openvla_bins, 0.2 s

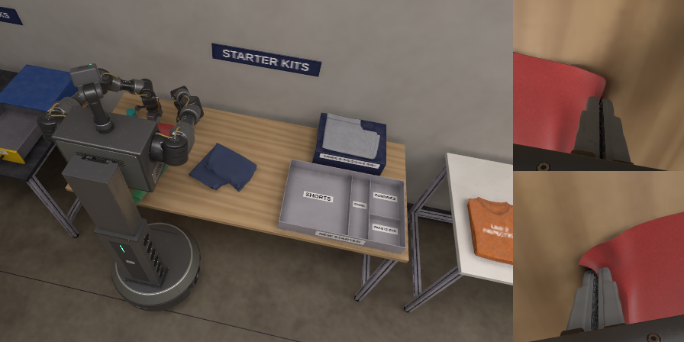R -420 -236 2198, -5 61 79, -19 77 -61, 3. L -589 -295 2194, -2 47 88, 20 -86 47, 2. Base. Camera 1681, 5 -58 -81

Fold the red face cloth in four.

128 128 128 128 128 128 10 128 128 128 128 128 128 0 128 128 128
